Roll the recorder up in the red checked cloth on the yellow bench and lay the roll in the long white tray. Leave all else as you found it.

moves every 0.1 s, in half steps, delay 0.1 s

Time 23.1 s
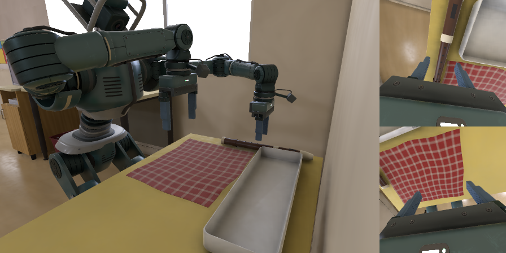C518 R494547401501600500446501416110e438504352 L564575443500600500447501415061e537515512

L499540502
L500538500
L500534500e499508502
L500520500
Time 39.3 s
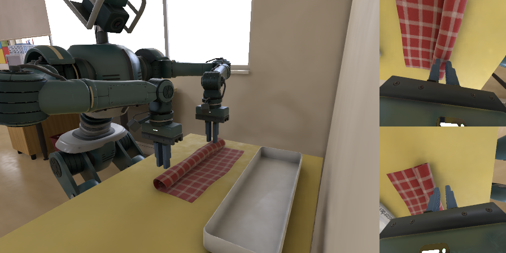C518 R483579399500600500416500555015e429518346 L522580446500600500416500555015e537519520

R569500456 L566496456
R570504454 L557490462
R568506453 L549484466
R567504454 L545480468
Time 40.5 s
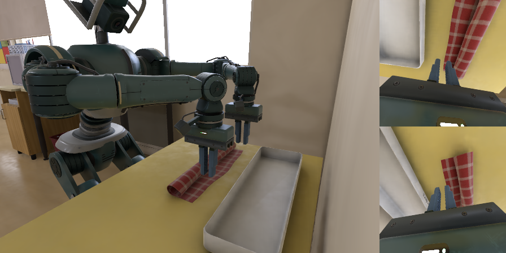C518 R512574379500600500416500555015e442517353 L544575431500600500417500555015e537518505

hold
hold
hold
R477500515 L478500514
R454502531 L457500529
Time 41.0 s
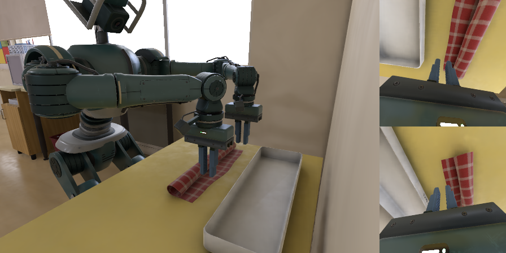C518 R511574380500600500416500555015e441517352 L543575432500600500417500555015e537518507

R443502538 L444502537
R444504537 L447506536
R444506537 L448508534
R446510535 L450510533
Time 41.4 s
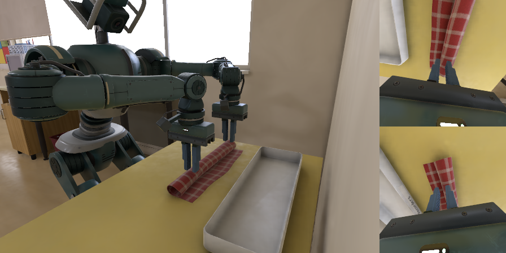C518 R500575387500600500416501555015e436517349 L533576439500600500417500555015e537519513

R461518527 L464516523
R477524515 L481524513
R491518506 L497520500
R500508500 L509510494
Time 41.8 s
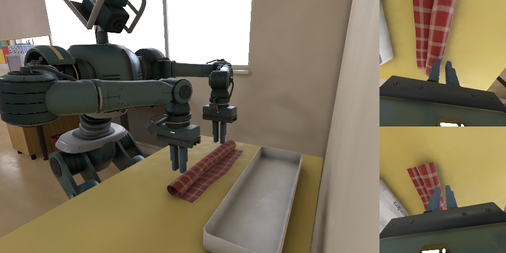C518 R493579392500600500416500555015e433520348 L526580443500600500416500555015e537521517

R517502490 L523502485
R533500477 L537500475
R546502469 L548502468
R552504466 L552502466
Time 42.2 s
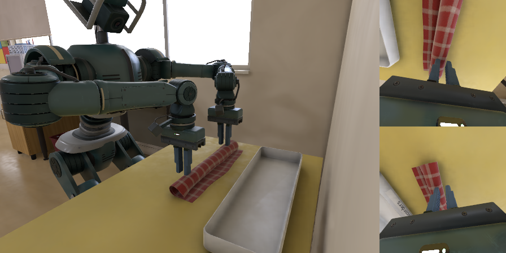C518 R499579388500600500416500555015e435519349 L533580438500600500416500555015e537521513

R554504465 L553500464
R554506465 L553500464500500500497
R554504465500500500497 L550500467
R553506464 L545498471
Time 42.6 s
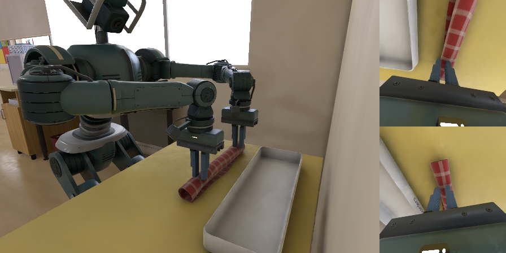C518 R510578381500600500417500555015e441520352 L544579431499600501416499555012e536521505

R548498468 L536490477
R540486472 L526484481
R527478483 L515480489
R513476492 L509480494498500499503
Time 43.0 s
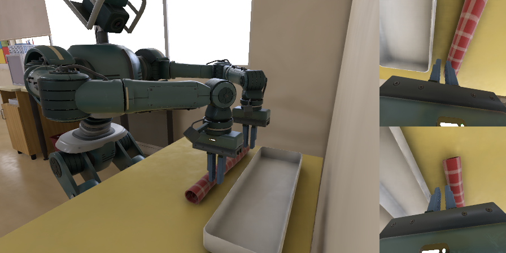C518 R517577376500600500417500555012e445519355 L550577427500600500417500555012e536521501

R504486498 L504488498
R501496498500500500503
hold
hold
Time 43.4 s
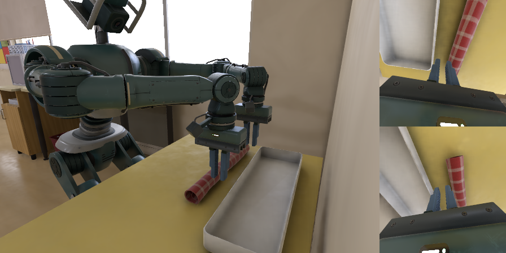C518 R518574375500600500417500555015e446518356 L550575427500600500417500555015e536520501

hold
hold
R489500509500500500514 L490500507500500500514
R477502515500500500529 L477502515500500500529
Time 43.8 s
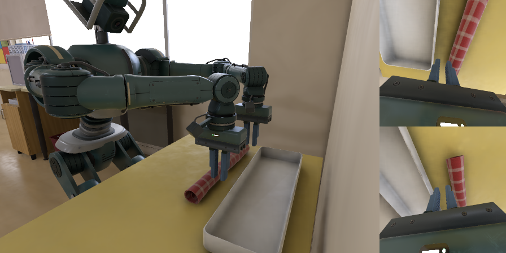C518 R518574375500600500417500555019e446518356 L550575427500600500417500555015e536520501

R472502519 L472504519
R470504518500500500523 L472504519500500500530
R472508519 L473508517
R477514515 L477514515
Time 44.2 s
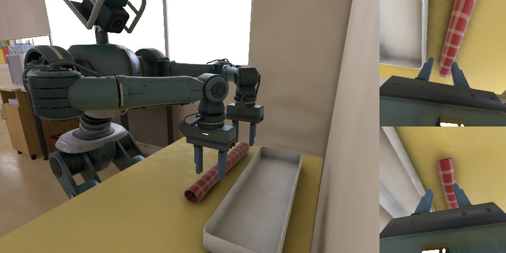C518 R512575380500600500416500555056e442518353 L544576431500600499416501555053e537521506

R486526510 L486526510502500501500
R495538504 L495538504
R500542500 L500542500
R500538500 L500538500
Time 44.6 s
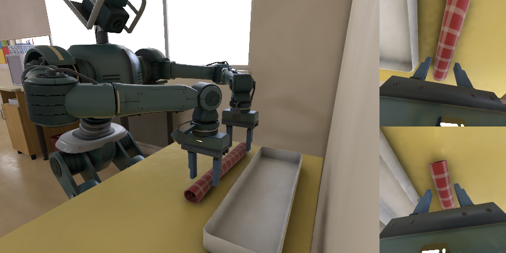C518 R510581381500600500417500555056e441521352 L542582433500600500416500555056e537523507

R498524499 L500522500
L500510500
hold
R500500500500500500460 L501500498500500500460
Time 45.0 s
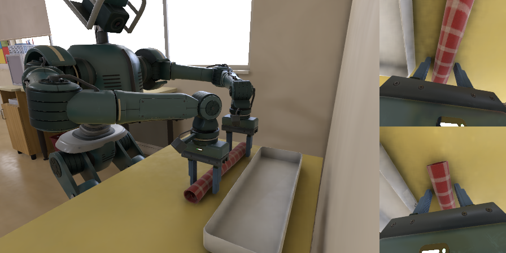C518 R510585381500600500416500555056e441523352 L542586433500600500416500555056e536526507

R500500500500500500460 L500498500500500500460
R500500500500500500464 L500498500500500500463
hold
hold
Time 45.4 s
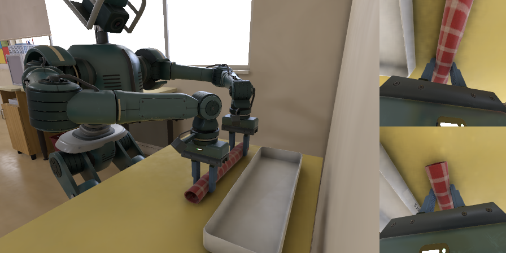C518 R510585381500600500416500555035e441523352 L542586433500600500416500555035e536526507

hold
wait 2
R500478500 L500480500
R500454500 L498458499
R502434501 L500438500
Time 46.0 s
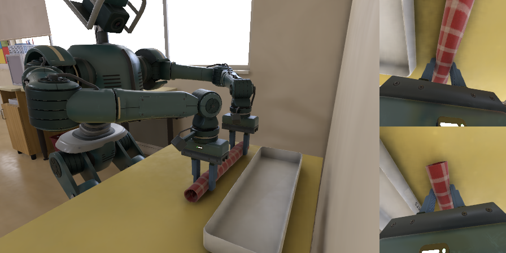C518 R510582381500600500416500555035e441523352 L542583432500600500416500555035e536525507

R504428498 L501430498
R513428485500500497500 L508430489498500499500
R525438469496500495500 L516438474498500496500
R541462446494498491500 L532458452496498492500
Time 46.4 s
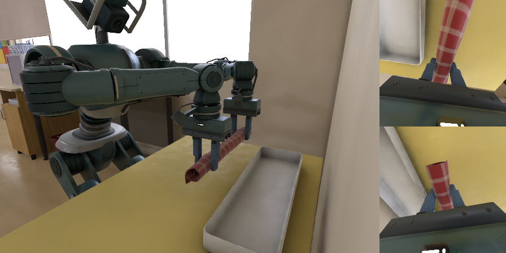C518 R512566378502600499416502554035e441515352 L544568430501600499416501554035e537518505

R556484429494498488500 L548478433492498487500
R561498421492498487500 L555494424492498484500
R561500421490498486500 L556500422492498484500
R561502421490498486500 L554502421490498486500
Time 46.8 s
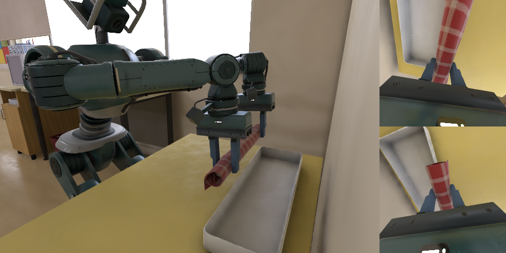C518 R523564364509599495415511552034e443514354 L553565417509599495415510552035e535516495

R559504424490498486500 L554504421490498486500
R553512432492498487500 L549514432490498486500
R544522445494498488500 L540524445492498487500
R529532467496498492500 L524534466
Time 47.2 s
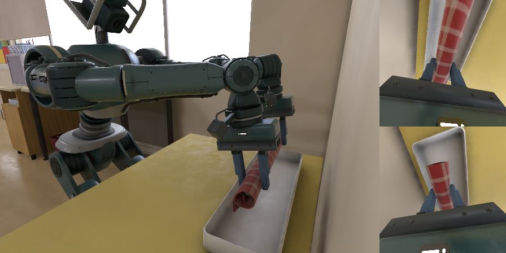C518 R535567348520597489416523549034e449516359 L565567401519598489416522549035e528517478

R512534487 L510534483
R504526498 L503528495498500499500
R502514501 L501516498
R500506503
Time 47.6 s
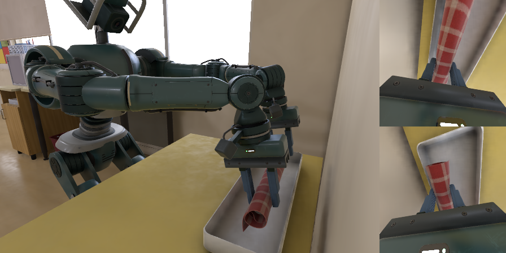C518 R537572345521597488416524548034e451518360 L566573399521597489416523548035e527520475

hold
hold
hold
R502520501 L500520497
R499540502 L498540499
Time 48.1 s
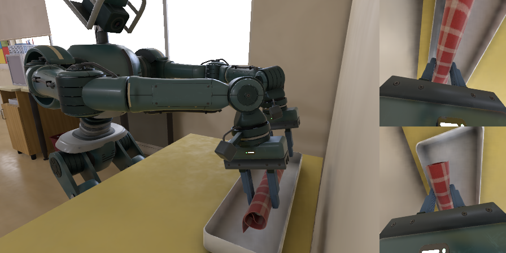C518 R537573346521597488416524549034e450519360 L566573399521597489416524548035e527520475

R495544504 L494544501
R490530507 L489532505
R485520511 L483522507
R483518513 L480516510
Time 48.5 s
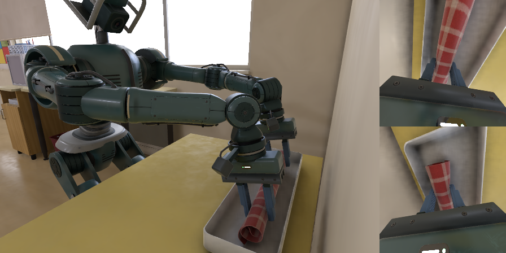C518 R535581347521597488416524549034e449523358 L564582400521597489416524548035e527525477

R481516513 L480514510
R481514513502498501516 L480514510500500500515
R489510509 L487510505
R495504504
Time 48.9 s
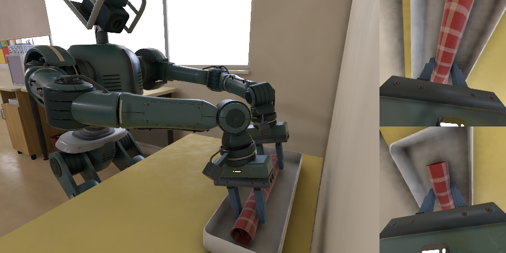C518 R532584349521597488416524548047e445524356 L560584402521597488416524549048e529527481

hold
hold
hold
R497480500 L495480504
